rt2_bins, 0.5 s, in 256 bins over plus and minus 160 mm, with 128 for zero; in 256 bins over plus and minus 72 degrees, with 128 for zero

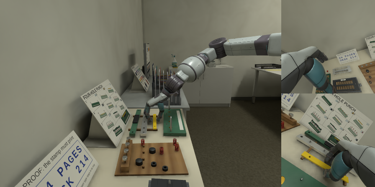R 718 -479 32, 5 -1 -100, 99 -16 5, 27, tips 22 34 153, 34 82 155, 9 83 155. L 724 149 590, 0 0 -100, -99 -12 0, 119, tips 22 14 152, 30 -130 154, 6 -130 154. Camera 868 541 479, -7 -96 -26, -100 8 -4

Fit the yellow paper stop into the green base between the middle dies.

0 127 128 126 128 129 128 228 128 134 128 128 120 128 128 120 127 128 128 128 128 128 128 0 128 128 128 128 128 128 128 128 128
